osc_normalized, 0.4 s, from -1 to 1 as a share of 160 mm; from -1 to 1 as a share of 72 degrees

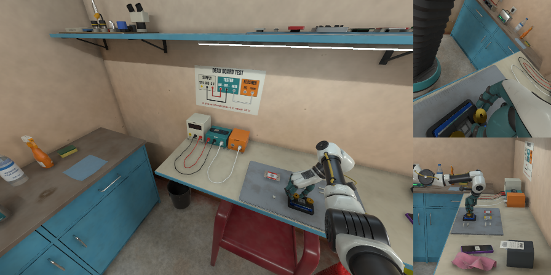R 524 -377 50, -1 1 -100, -5 100 1, 28, tips 15 25 124, 23 68 125, 7 68 125, -10 40 66, -22 39 60. Base. Camera 86 -1 653, 82 3 -57, 4 -100 0

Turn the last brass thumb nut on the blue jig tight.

[0.002, 0.002, 0.002, -0.004, -0.004, 0.000, 0.52, 0.001, 0.024, 0.000, 0.000, -0.019, 0.000, -0.006, -0.031, 0.000, 0.000, 0.000, 0.000, 0.000, 0.000, 0.000, 0.000, 0.000, 0.000]
